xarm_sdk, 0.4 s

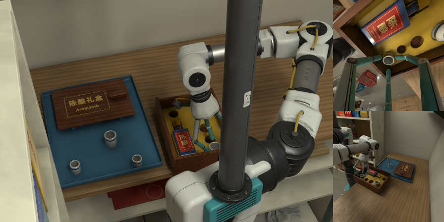R 320 -214 63, -20 -19 -96, 24 -96 14, 48, tips 0 -30 199, 26 15 199, -26 15 199. Base. Camera -424 403 1223, 59 -35 -73, -51 -86 0
arm.set_servo_cartesian([320.0, -213.8, 63.0, 171.4, 13.6, 11.9])
arm.set_gripper_position(233)
arm.move_thumb(0.0, -30.2, 199.4)
arm.move_index(26.4, 15.2, 199.3)
arm.move_middle(-26.3, 15.1, 199.2)
base.move(0.0, 0.0, 0.0)

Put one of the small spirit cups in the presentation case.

arm.set_servo_cartesian([335.1, -174.6, 116.4, 178.9, 5.4, 16.3])
arm.set_gripper_position(235)
arm.move_thumb(0.0, -31.1, 199.3)
arm.move_index(26.6, 14.8, 199.2)
arm.move_middle(-26.1, 14.7, 199.2)
base.move(0.1, -0.1, 0.0)
